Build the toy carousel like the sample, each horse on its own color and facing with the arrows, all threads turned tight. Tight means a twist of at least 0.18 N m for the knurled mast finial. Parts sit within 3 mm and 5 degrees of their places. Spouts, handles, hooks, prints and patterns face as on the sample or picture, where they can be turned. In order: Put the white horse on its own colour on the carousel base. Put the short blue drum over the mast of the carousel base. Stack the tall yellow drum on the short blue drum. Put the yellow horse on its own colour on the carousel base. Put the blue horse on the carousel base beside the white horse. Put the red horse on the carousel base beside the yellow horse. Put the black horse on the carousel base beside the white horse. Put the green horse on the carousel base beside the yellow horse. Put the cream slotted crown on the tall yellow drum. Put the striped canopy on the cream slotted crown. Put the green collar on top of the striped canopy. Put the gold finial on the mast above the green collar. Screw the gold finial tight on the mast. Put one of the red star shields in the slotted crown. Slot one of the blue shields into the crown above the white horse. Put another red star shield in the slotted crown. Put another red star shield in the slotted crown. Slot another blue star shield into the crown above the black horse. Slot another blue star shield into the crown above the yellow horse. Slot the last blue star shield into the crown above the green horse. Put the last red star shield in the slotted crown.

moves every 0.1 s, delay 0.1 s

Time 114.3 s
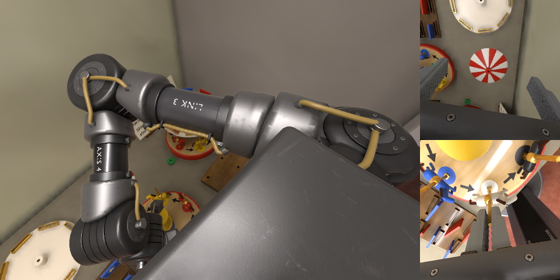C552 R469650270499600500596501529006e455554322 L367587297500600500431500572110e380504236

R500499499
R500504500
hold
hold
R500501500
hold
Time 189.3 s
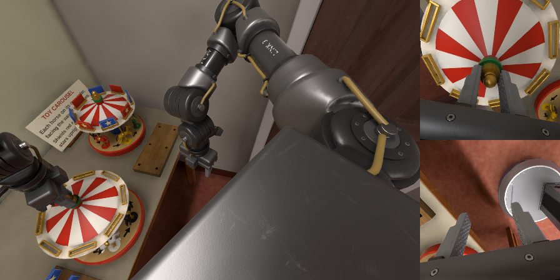C552 R491646332500600500585500447057e518545377 L404626298500600500437500578025e384519253

L500500500500506500500
L500500500500512500500
L500500500500517500500e498502499
L500500500500517500500e496505498
L500500500500495500500e500500500
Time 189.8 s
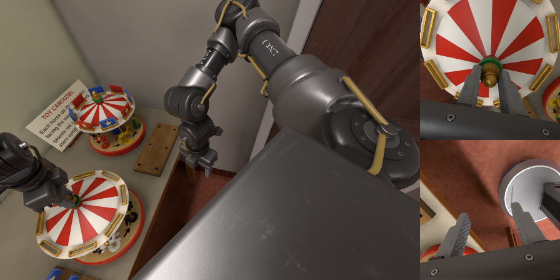C552 R491646332500600500585500447057e518545377 L404626298500600500448500585025e384519253

Le504496502
hold
hold
hold
L500500500500501500523
hold
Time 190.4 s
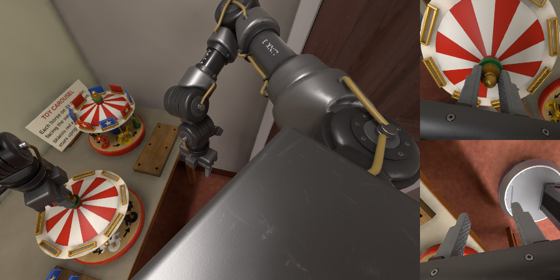C552 R491646332500600500585500447057e518545377 L404626298500600500441500581024e384519253

hold
hold
hold
hold
L500495500
L500484500
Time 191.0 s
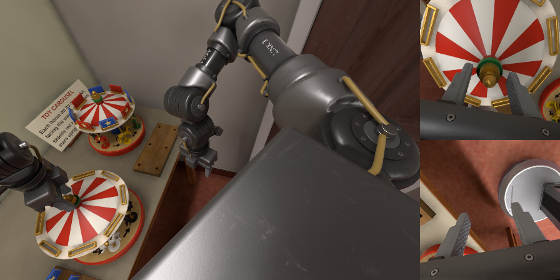C552 R491646332500600500585500447057e518545377 L404626298500600500442500581047e384519253

L499474496
L497472487
L494484473500497500493
L490508456500493500500
L486530445500490499487e466523467
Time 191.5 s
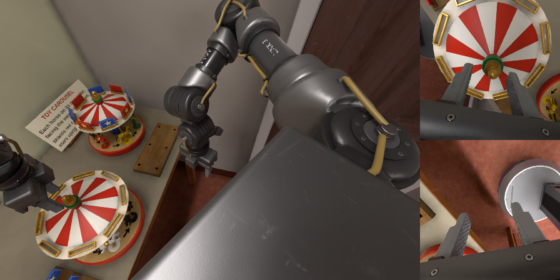C552 R491646332500600500585500447057e518545377 L403617293500600500441500581045e382511246

L485542442500487499500e459541462
L485545443500486499491e460552459
L486545443500485500500e465553456
L486543443499485500495e470552452
L487543444499485501500e476551451
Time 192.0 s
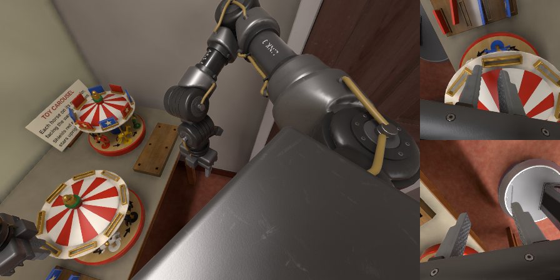C552 R491646332500600500585500447057e518545377 L397635267501600500425500567023e365530227

L487543444500485500500e482547448
L487544444500485500500e486547440
L486545446500486500500e491544438
L487546449500488500500e498545438
L489542457500492501500e503538449
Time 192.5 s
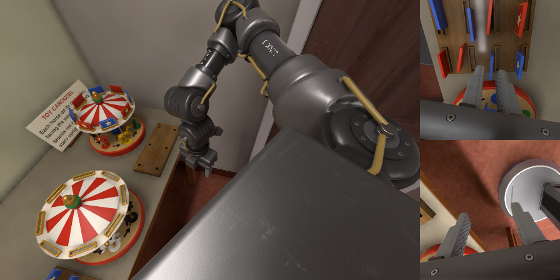C552 R491646332500600500585500447057e518545377 L390657239501600500411501546018e356554200

L493535470500495501500
L496525485
L499513495
hold
hold
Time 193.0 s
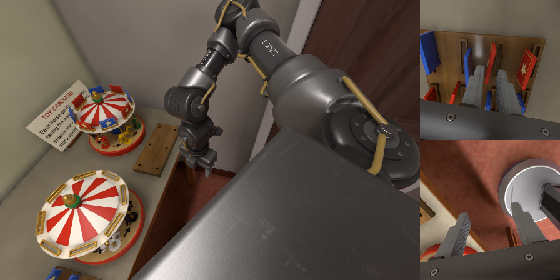C552 R491646332500600500585500447057e518545377 L387672226500600500408500538018e358566185

L500500500
L500501500
L500506500
L501512501500499500500
L501515500
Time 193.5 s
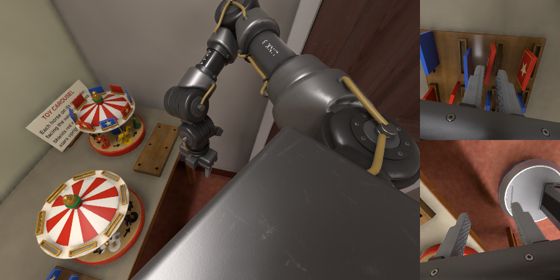C552 R491646332500600500585500447057e518545377 L387673227500600500408500538018e358567186

L501514500
L500512499
L500511500
L500509500
L500507500
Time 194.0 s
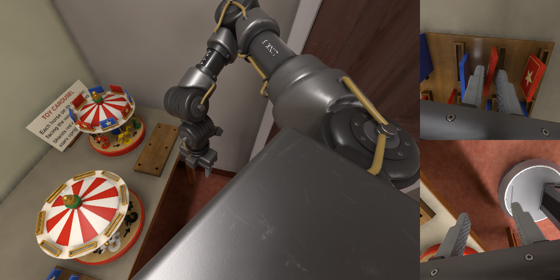C552 R491646332500600500585500447057e518545377 L387679226500600500407500538018e359571186

hold
hold
hold
L501500500500500500482
hold
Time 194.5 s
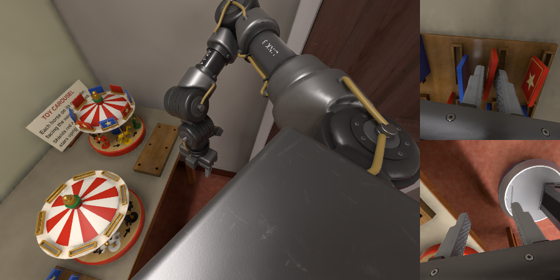C552 R491646332500600500585500447057e518545377 L387681226500600500407500538018e359572187

hold
hold
L500494500
L500484501500499500500
L499469506500495500500
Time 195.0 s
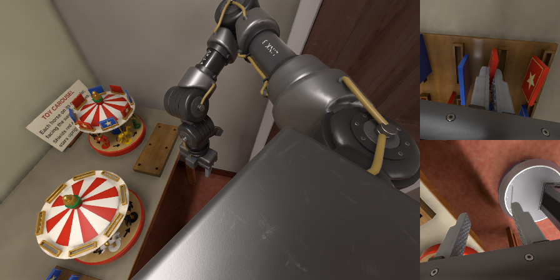C552 R491646332500600500585500447057e518545377 L387680226500600500407500538005e359572187

L499455515499486500500e493471510
L498448523499473500500e493466518
L497448528499460500500e495466523
L497451530498451499500
L497455530498447499500
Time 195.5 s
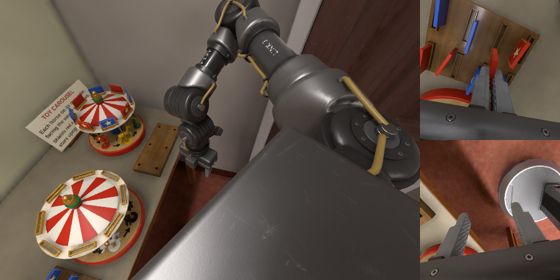C552 R491646332500600500585500447057e518545377 L386657235500600500400500497005e356559191

L497458531498446499500
L497462533499446500500
L497466537499446500500e503476528
L497471542499446499500e505474532
L496476546499446499500e506474534
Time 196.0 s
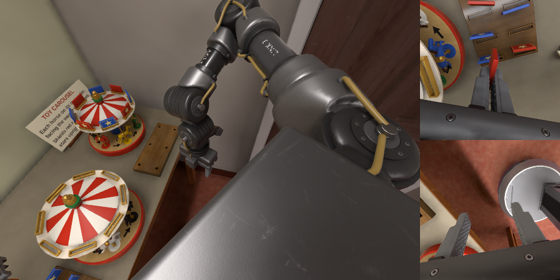C552 R491646332500600500585500447057e518545377 L384639252502600499440500420005e356547203

L495482549500446499500e508484535
L495487550500446499500e509493535
L495491551501446499500
L495494551501446499500e512501536
L495495551501447499500e514496537
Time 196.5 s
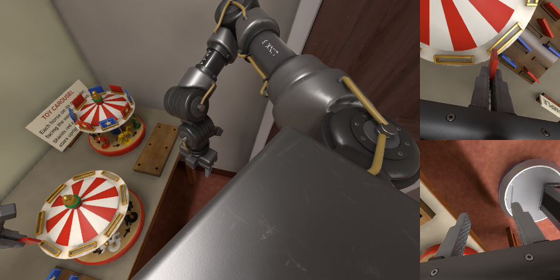C552 R491646332500600500585500447057e518545377 L382631276505600501526500403005e360540220

L494496554501447499500e516498539
L494495559501449499500e519502542
L494500558501457500500
L495507552501471500500
L496513538501484500500
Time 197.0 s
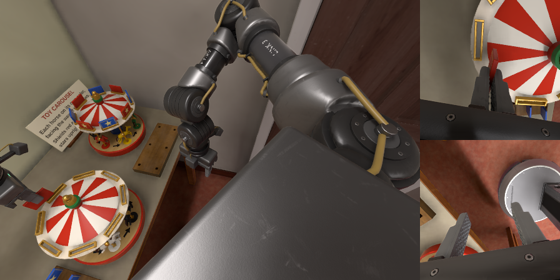C552 R491646332500600500585500447057e518545377 L379630303503600506588500452005e369540239

L497514520
L498512505
hold
L500502498
hold
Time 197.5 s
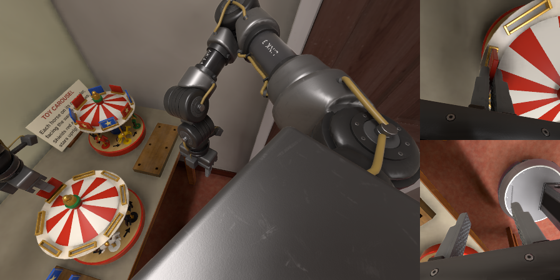C552 R491646332500600500585500447057e518545377 L378635310503600507592500460005e374546248

hold
hold
hold
hold
L500501499
